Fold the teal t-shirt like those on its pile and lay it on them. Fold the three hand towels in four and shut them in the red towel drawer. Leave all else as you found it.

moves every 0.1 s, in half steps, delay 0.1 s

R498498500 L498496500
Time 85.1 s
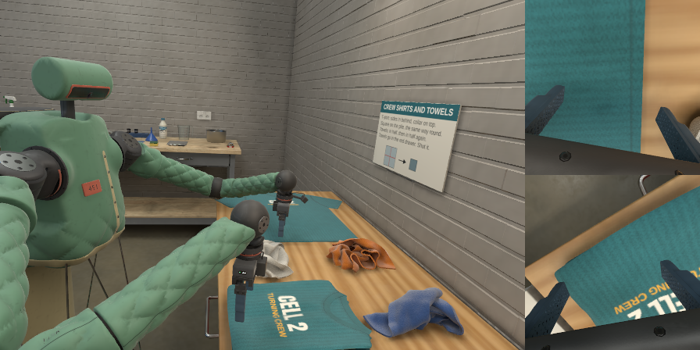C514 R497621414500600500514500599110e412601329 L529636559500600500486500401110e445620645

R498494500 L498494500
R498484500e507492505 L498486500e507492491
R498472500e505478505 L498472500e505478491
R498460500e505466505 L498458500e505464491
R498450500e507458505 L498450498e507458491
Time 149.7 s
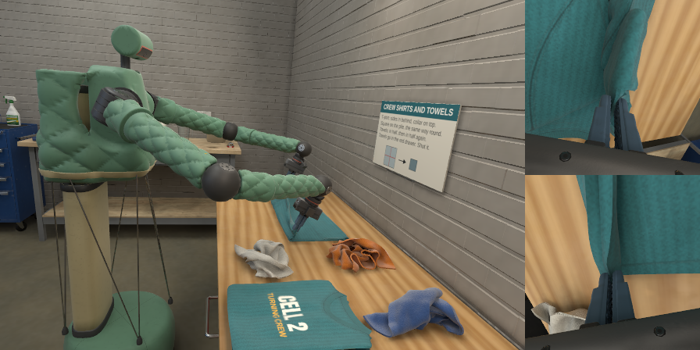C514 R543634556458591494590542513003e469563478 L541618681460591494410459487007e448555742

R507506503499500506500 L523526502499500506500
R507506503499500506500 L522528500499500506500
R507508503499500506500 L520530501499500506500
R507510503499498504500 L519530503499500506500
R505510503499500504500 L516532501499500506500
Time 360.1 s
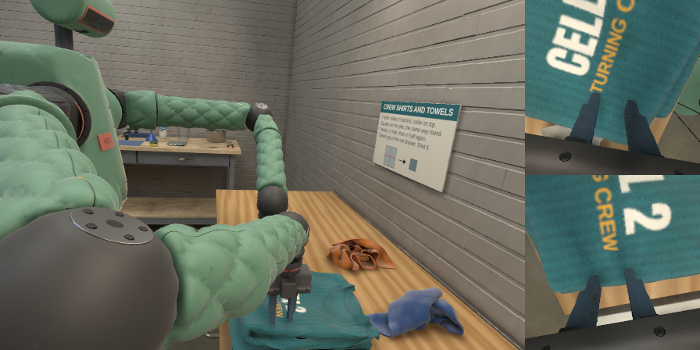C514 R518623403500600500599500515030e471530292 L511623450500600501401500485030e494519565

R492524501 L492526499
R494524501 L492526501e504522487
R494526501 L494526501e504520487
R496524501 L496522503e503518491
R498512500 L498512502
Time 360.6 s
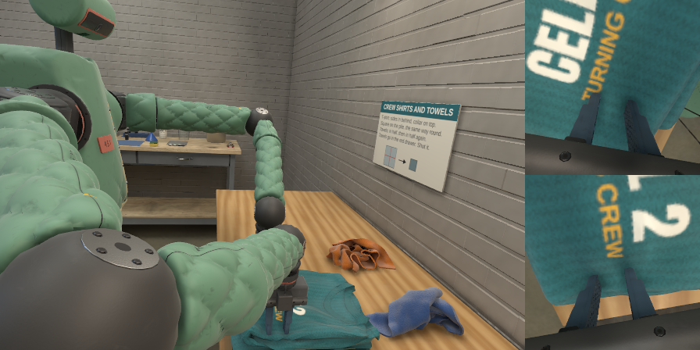C514 R517631403500600500599500515030e471534293 L510631449500600500401500485030e495524564

hold
L496498501
hold
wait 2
R498500502 L498500502
R498502502 L498502502
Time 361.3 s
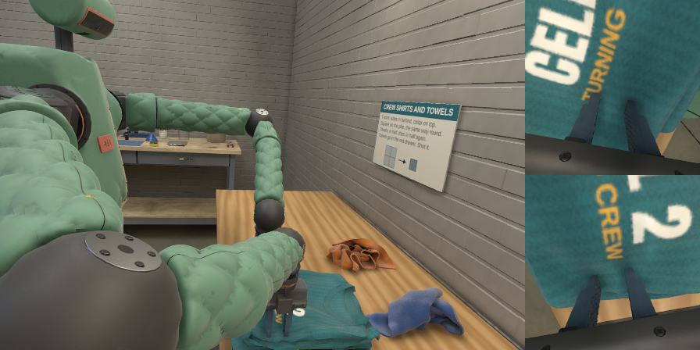C514 R517632402500600500599500515030e471535293 L510632450500600500401500485030e495525564

R498504502 L498502502
L498502500
R496502501
L494500501
R492500499 L492498501
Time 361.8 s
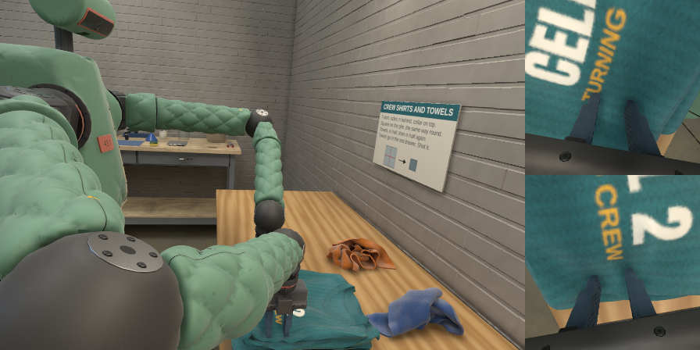C514 R517632403500600500599500515030e471535293 L510633449500600500401500485030e495525563

R490500500 L490498502
R488500500 L488500500
R486500500 L486500500
R482500499 L484498499
R482500499 L482498499
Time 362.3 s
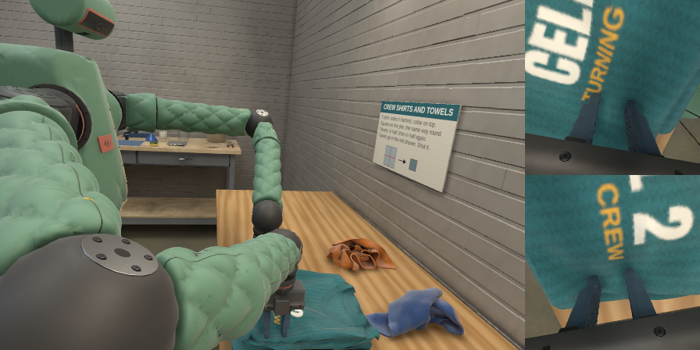C514 R516633402500600500599500515030e470535292 L508633449500600500401500485030e495525563

R486498500
hold
hold
hold
hold
R496482503 L496482503
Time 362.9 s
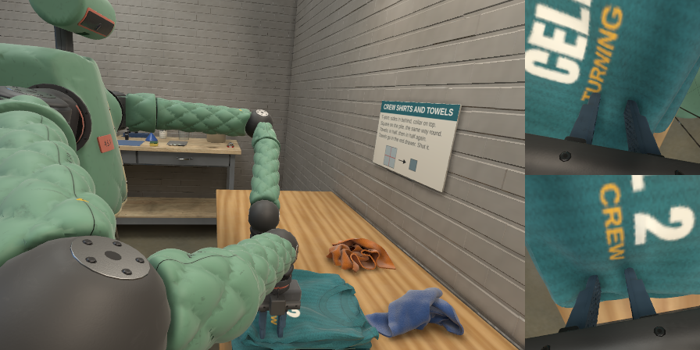C514 R514632402500600500599500515030e470535292 L506633449500600500401500485030e495526563

R496464503e504484499 L496464503
R496454503 L496452501
R496452501500500500500 L496450501
R496452501 L498452500e500476502
R498456500e500492502 L498458500e500478500
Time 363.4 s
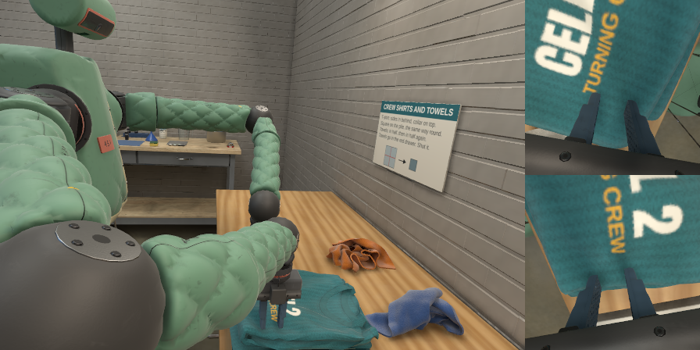C514 R513625402500600500599500515030e469532290 L506625449500600500401500485030e494521565

R498472502e504492501 L498472500e502488500
R498488502 L498488502
hold
hold
hold
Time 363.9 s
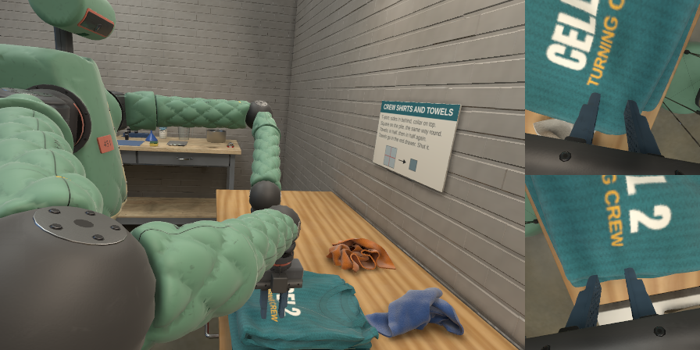C514 R513619402500600500599500515030e468530290 L506619449500600500401500485030e494517566

hold
L496496501
R496498503 L496496501
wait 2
R496496503
hold
R505488503500500500503 L494494515500500500505
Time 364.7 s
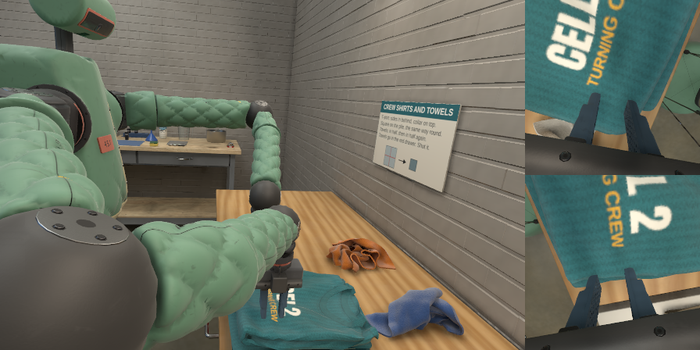C514 R513619402500600500599500515030e468530290 L506619449500600500401500485030e494517566

R515474506500500498500 L490490540
R526462508501500496505 L487486561498500500504
R530458509501500496500 L487484569e473492559
R532458511499500496503 L487482569500500500500e473486557
R534464511499500496500 L486482567e472486553
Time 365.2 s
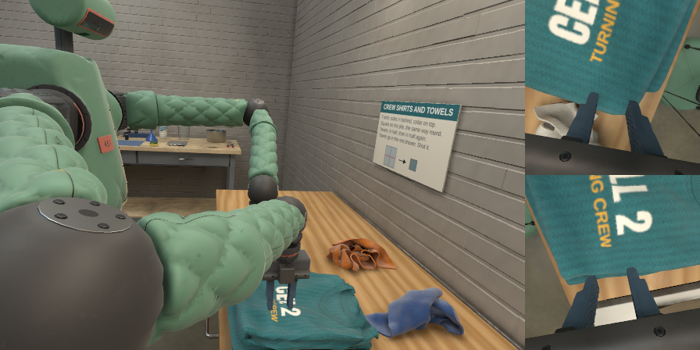C514 R518613403502600501599498515035e469528290 L504617459500600500401500485034e489515576

R538472510501500496500 L486486567500500500504e469490558
R540480512501500496500 L486486565
R543484517501502496504 L488484567500500500506
R544492519501506496500 L486484565
R548494521501508494500 L486484567
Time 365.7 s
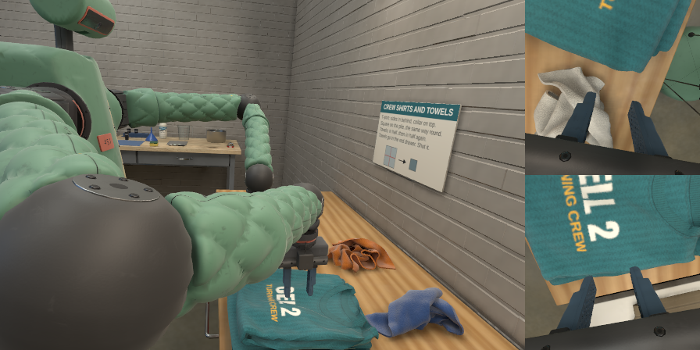C514 R529607406505600501599495515042e474525294 L501613476500600500401500485040e480511592

R548494523501508494500 L486484565e461490549
R549494525501508496504e538506534 L486484565502500500504e463486544
R551494530501508496500e541502538 L486482565e457490549
R554494534503508493500e543502544 L488484567e454492554
R555498538503510493500 L486486567e452496552
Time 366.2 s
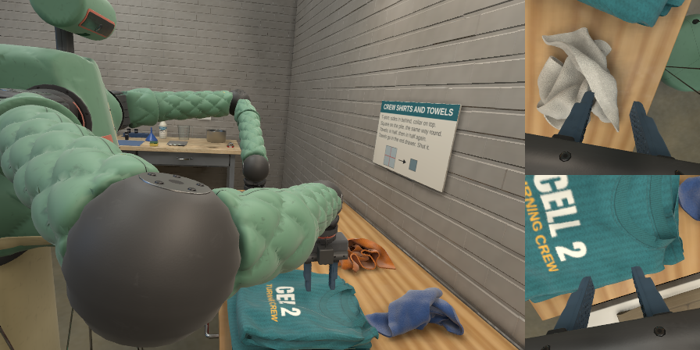C514 R542606413509600502599491507046e481526301 L498609493500600500401500485044e469507607

R559496539501510494503 L486484567500500500504e451492548
R562496543501508494500 L486484565
R564494546503508493500 L486484565
R563496549503508493500 L486486565
R567494552501508494504 L488484567500500500504
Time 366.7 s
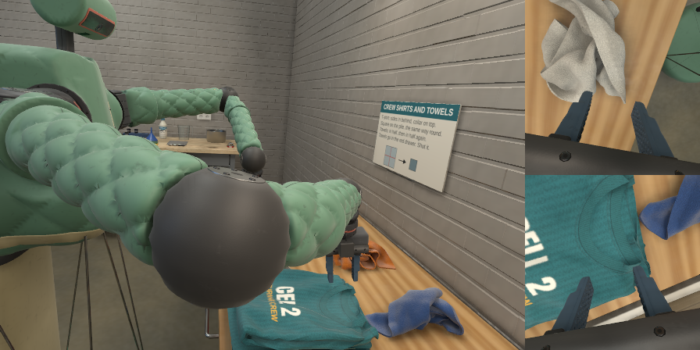C514 R558606423514599503599486499049e491527312 L495606511500600500401500485048e454505621

R567494554501508494500e552506573 L488484565e446496539
R572496559503508493500e553506579 L486484567e443494537
R573496561503508493500 L486484565e445496535
R575496563503510493504 L486484565500500500504
R577494565503510493500 L486484565
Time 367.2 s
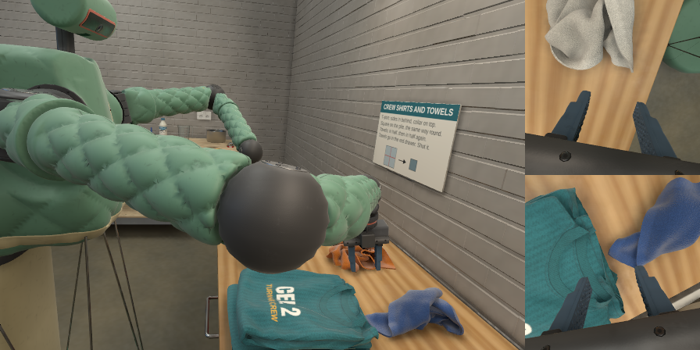C514 R577606438519598504598482491053e503528328 L492603528500600500401500486052e437503633

R579498566501508494500 L486486565
R584496570501508494500 L488482565
R586496571503508493503 L488482565502498500504
R586496571503508493500 L488484563e445500523
R568496556503506495500 L488488549
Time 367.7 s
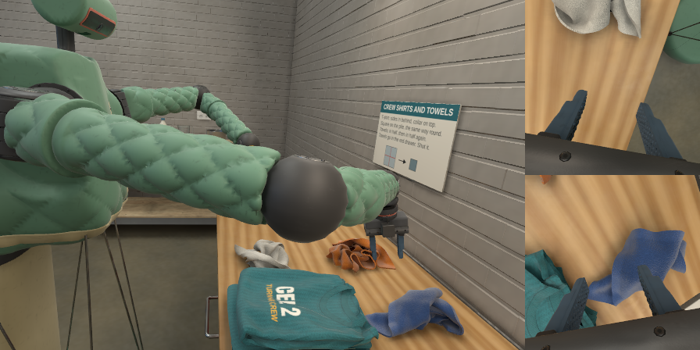C514 R599605456523597504596478483060e514530351 L489599545500600500401500485060e418505643

R533496529501504496500 L494490523
hold
hold
R499498494
hold
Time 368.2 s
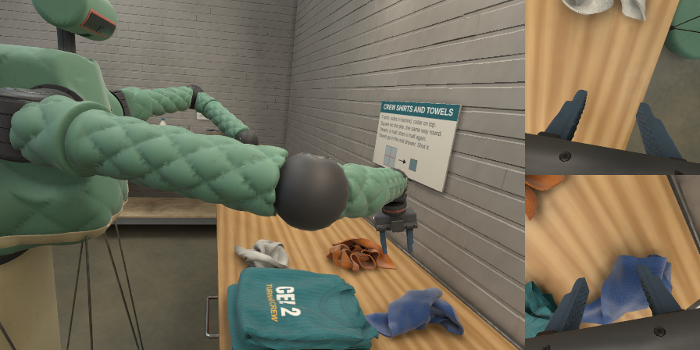C514 R608605463526597504595475480060e517531361 L488598552500600500401500485060e411505645

hold
R500498498
L500498498
hold
hold
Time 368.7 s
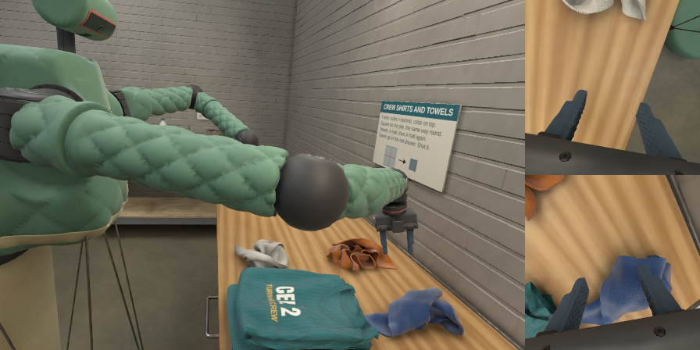C514 R609605463526597504595475480060e517531361 L488598552500600500401500485060e411505645

R499496496
R499498496500502502503
R501508496500512502500
R501520496501522504500
R503528495501528506495
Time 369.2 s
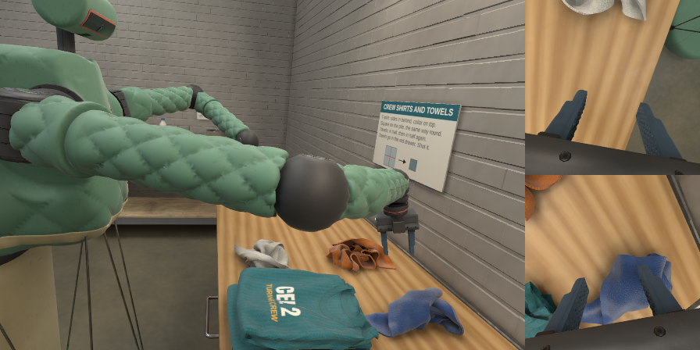C514 R609606463525597503594476477063e517532362 L488598552500600500401500485060e411505645

R505526493501530506494
R505526491499532504500
R505526491499532504500
R503526493501530504500 L497496496
R503526493501530504497
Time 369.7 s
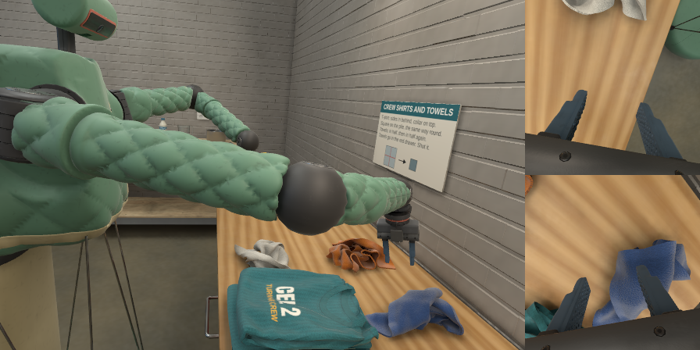C514 R611614461520598497586481452057e518536367 L489598552500600500401500485060e411505645

R503526493501530506507e508522547
R505526493501530506500e508518549
R505524493501530504500e505524546
R503526493499530504500e504528548
R503526493499530506500
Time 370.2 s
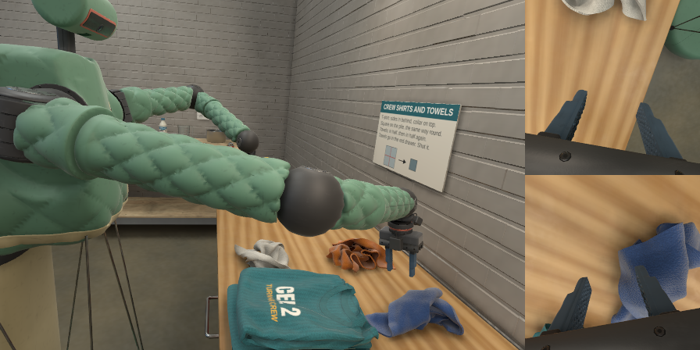C514 R612622460514599492570485430054e519539373 L488598552500600500401500485060e412505645

R501526496501530506496
R503526493501530504500
R503524493501528504500
R501514496500516502500
hold
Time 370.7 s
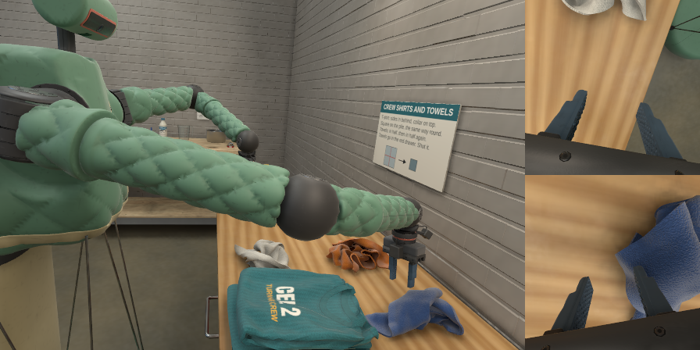C514 R614629459507599490550488414050e519544380 L488598552500600500401500485060e412504645

hold
R497496496500500500500
hold
R498496498
hold
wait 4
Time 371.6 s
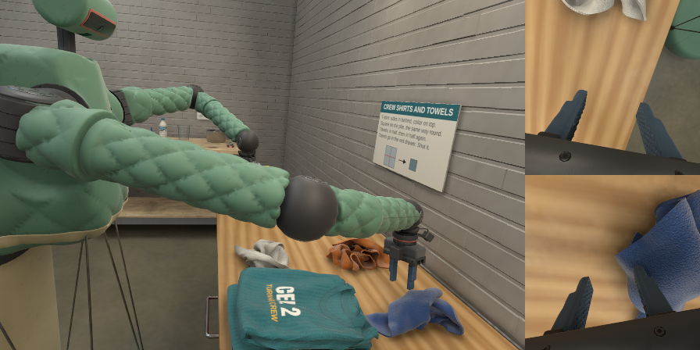C514 R614630459506599489548488413050e519545380 L488598552500600500401500485060e412504645

R497496496
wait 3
R497510496
R497522496
R497532496
R500528498
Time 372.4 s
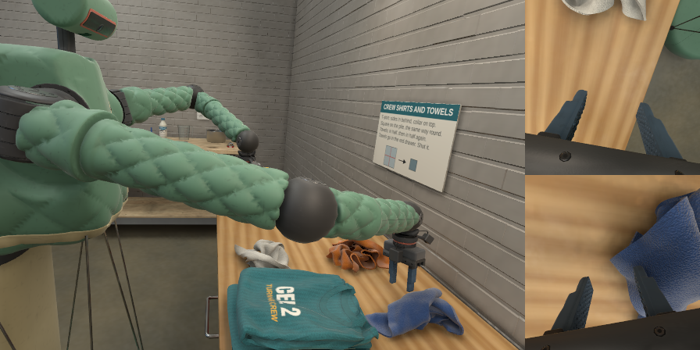C514 R613632459506599489548488413050e519546381 L488598552500600500401500485060e412504645

R499530496
R499528496
R500530498
R500526498
R498516498
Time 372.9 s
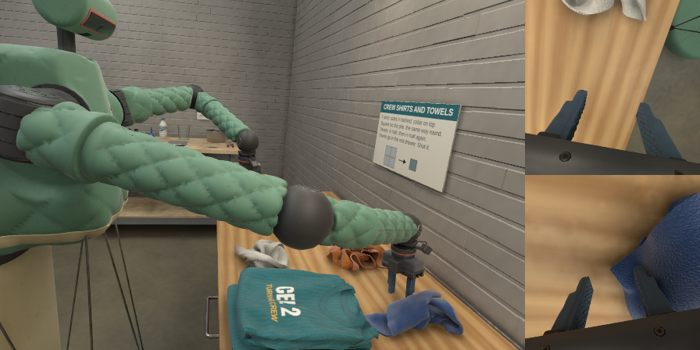C514 R614641459506599489548488413050e518550383 L488598552500600500401500485060e412504645

hold
R497498496
hold
hold
R498498498
